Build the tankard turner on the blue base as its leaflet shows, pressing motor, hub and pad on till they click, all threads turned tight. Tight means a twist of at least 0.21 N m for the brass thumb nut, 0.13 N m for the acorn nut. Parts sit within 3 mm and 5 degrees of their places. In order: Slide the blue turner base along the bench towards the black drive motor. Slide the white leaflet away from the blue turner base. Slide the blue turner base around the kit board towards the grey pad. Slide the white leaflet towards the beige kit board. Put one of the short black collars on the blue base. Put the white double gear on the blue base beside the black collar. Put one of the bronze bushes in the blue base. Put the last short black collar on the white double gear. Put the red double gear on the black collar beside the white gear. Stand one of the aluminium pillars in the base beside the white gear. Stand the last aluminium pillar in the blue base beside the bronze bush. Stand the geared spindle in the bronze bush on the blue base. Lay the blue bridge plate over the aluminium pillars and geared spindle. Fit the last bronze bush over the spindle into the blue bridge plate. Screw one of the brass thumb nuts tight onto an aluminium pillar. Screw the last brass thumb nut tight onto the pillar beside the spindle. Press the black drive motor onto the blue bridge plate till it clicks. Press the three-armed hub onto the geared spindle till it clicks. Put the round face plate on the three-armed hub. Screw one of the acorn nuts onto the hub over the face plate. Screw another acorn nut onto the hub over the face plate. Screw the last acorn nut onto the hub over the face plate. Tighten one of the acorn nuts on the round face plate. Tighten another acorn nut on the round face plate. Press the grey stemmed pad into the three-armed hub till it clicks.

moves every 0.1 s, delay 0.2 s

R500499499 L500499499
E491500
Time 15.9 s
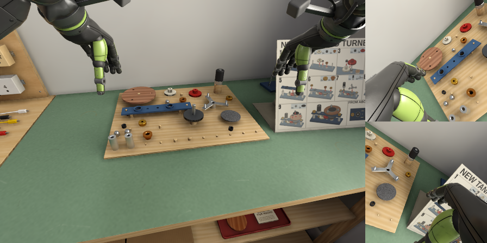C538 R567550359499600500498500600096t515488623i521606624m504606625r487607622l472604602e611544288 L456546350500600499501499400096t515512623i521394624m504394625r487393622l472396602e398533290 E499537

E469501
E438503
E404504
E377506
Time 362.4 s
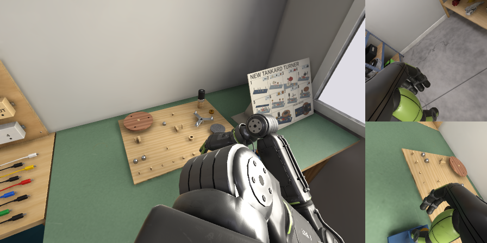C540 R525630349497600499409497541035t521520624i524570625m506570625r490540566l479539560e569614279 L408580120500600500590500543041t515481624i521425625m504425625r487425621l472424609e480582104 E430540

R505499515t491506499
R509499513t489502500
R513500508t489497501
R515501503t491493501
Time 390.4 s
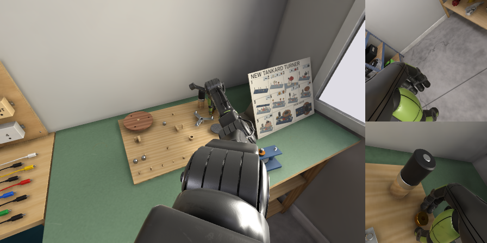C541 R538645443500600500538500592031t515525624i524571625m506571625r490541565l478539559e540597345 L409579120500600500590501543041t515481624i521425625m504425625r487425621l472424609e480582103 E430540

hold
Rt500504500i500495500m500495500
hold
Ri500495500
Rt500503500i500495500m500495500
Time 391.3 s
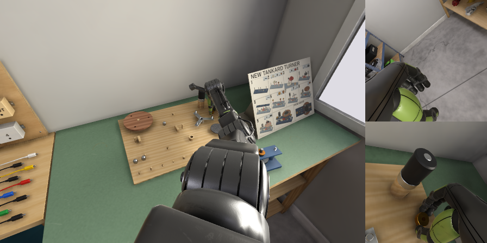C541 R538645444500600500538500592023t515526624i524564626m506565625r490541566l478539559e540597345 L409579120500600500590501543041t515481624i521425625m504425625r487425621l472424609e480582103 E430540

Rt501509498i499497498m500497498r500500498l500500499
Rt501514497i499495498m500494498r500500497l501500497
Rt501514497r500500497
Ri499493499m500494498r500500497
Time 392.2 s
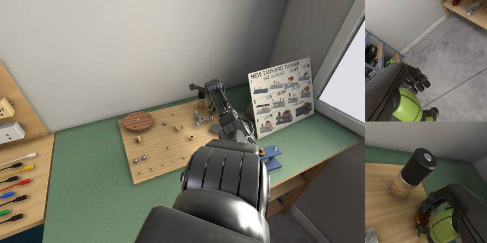C541 R538645444500600500538500592020t515528624i524563625m506563625r490540561l479539555e540597345 L409579120500600500590501543041t515481624i521425625m504425625r487425621l472424609e480582103 E430540

R499478499m500494498r500501497l500501498
R499468500
R499462499
R499459499t501514496r499501499l500501499
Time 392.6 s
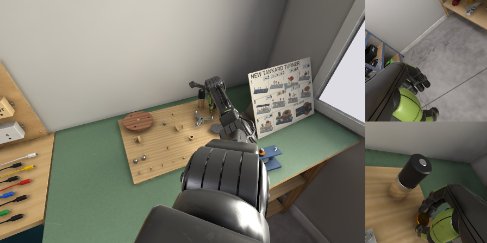C541 R538639443500600500538500592020t515528624i524563625m506563625r491541558l479540552e541595345 L409579120500600500590501543041t515481624i521425625m504425625r487425621l472424609e480582103 E430540

R499459500
R499460500e504483507
R499460499e504482507
R499461499
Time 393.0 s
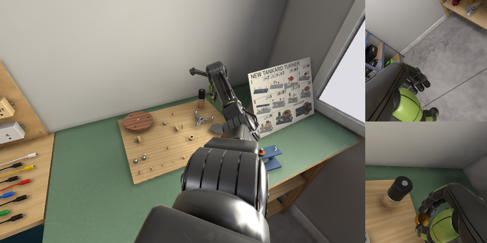C541 R538622444499600500538500592020t515528624i524563625m506563625r490542556l478541551e543590348 L409579120500600500590501543041t515481624i521425625m504425625r487425621l472424609e480582103 E430540

R499460499
R498460499
R499460499
R500460497
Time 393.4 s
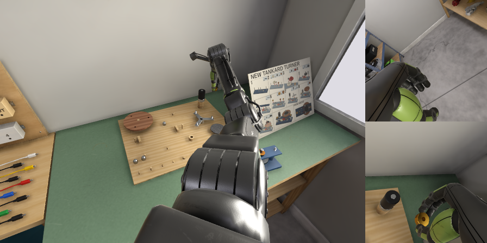C541 R538605443499600500538500592020t515528624i524563625m506563625r490542556l478541551e543582351 L409580120500600500590501543041t515481624i521425625m504425625r487425621l472424609e480582103 E430540

R503459493500499499500
R511463479500495499500
R520469464500492500500
R527474456499490500500e512517489
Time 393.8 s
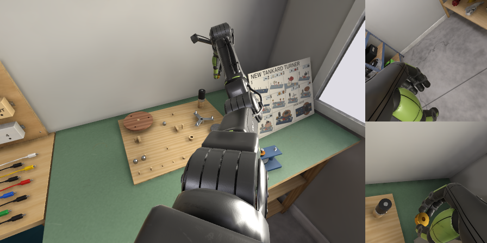C541 R539588441500600501537499593020t515528624i524563625m506563625r490542556l478541551e543578352 L409580120500600500590501543041t515481624i521425625m504425625r487425621l472424609e480582103 E430540

R528475454499489499500e512513490
R529477452499489499500e510511491
R528480453499489500500e508508492
R523488460499490500500e511506491
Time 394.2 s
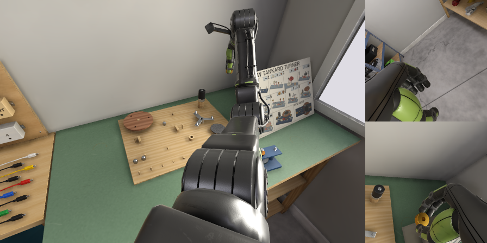C541 R551577423500600501522499597020t515528624i524563625m506563625r490542556l478541551e548584348 L409579120499600500590501543041t515481624i521425625m504425625r487425621l472424609e480582103 E430540

R518496468499492499500e525504483
R516499472499493499500e535502476
R518501468499492499500e538502470
R523508460499490500500e536509463
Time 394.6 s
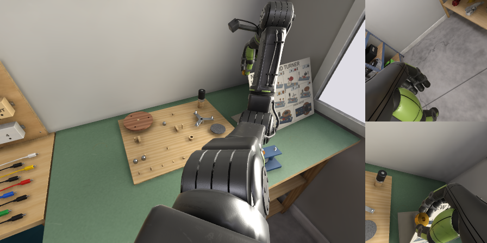C541 R561573407500600501509499600020t515528624i524563625m506563625r490542556l478541551e558586341 L409580120500600500590501543041t515481624i521425625m504425625r487425621l472424609e480582103 E430540

R527517455499489500500e536514453
R527524455500490500500e536515442
R526528456500490500500e533513436
R526531457499490501500e523514438
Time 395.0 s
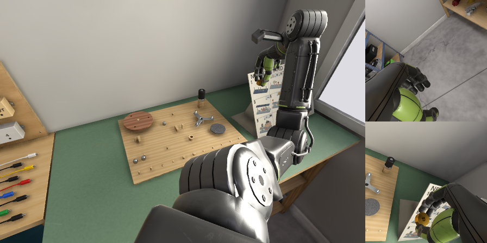C541 R572578390501600501495500600020t515528624i524563625m506563625r490542556l478541551e573592321 L409579120499600500590501543041t515481624i521425625m504425625r487425621l472424609e479582103 E430540

R525532458499490501500e513515443
R524533461500490500500e504517450
R519534469500492500500e501514455
R510535483e497512466
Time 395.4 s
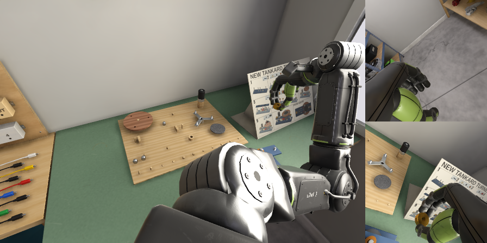C540 R584591371501600500480500598020t515528624i524563625m506563625r490542556l478541551e580598297 L408580120499600500590501543041t515481624i521425625m504425625r487425621l472424609e479582104 E430540

R504536493499498500500
R501535499
R500535501
R499533501e486519493
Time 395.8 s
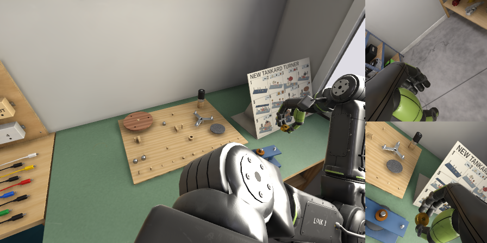C540 R588607364501600500474500596020t515528624i524563625m506563625r490542556l478541551e577604287 L408580120500600500590500543041t515481624i521425625m504425625r487425621l472424609e479582104 E430540

R499530500e484520498
R499525501
R499517501
hold
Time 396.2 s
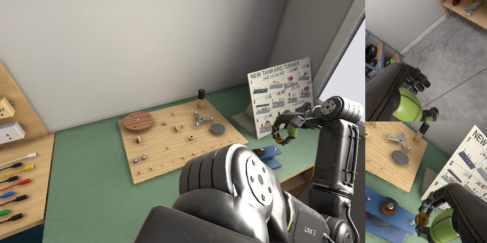C540 R588621364500600500474500596020t515528624i524563625m506563625r490542556l478541551e571612285 L408579120500600500590500543041t515481624i521425625m504425625r487425621l472424609e479582104 E430540

R499501500
hold
hold
hold
hold
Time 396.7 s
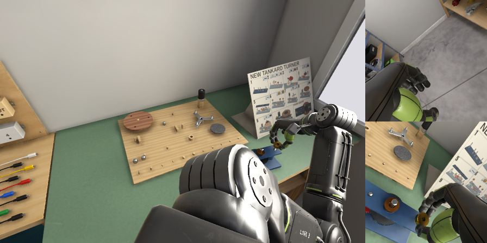C540 R588624364500600500474500596020t515528624i524563625m506563625r490542556l478541551e570612284 L408579120500600500590500543041t515481624i521425625m504425625r487425621l472424609e479582104 E430540

R499500502
hold
hold
R500499501i498492497m501495498r500501499l500501500
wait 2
R499501501500500501500
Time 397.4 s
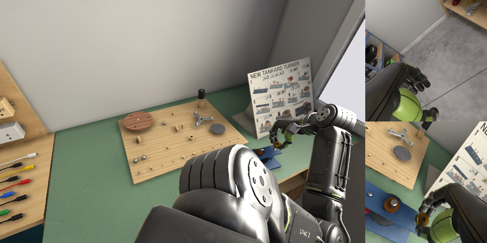C540 R588624364500600500474500596020t515528624i524563625m506564625r490542556l478542551e570612284 L408579120500600500590500543041t515481624i521425625m504425625r487425621l472424609e479582104 E430540

R499504502
R500505503500500501500
R500505502500500501500
R500504502
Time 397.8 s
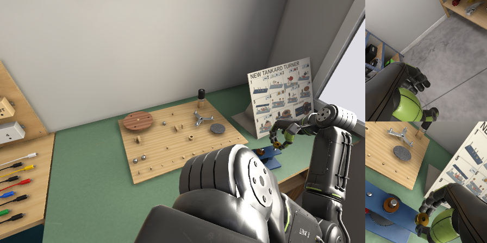C540 R588625365499600500474500596020t515528624i524563625m507564625r490543556l478542551e570613284 L408579120500600500590500543041t515481624i521425625m504425625r487425621l472424609e479582104 E430540

R499505501
R499505501
R499505500
R499505500
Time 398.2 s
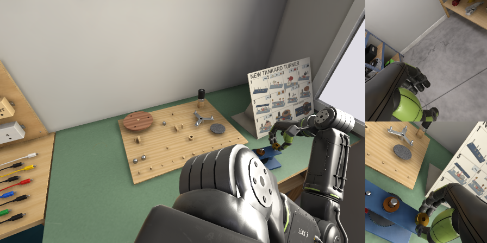C540 R588628365498600500474499596020t515528624i524563625m507564625r490543556l478542551e569614284 L408579120500600500590500543041t515481624i521425625m504425625r487425621l472424609e479582104 E430540

R499505501
R499505501
R499499500
hold
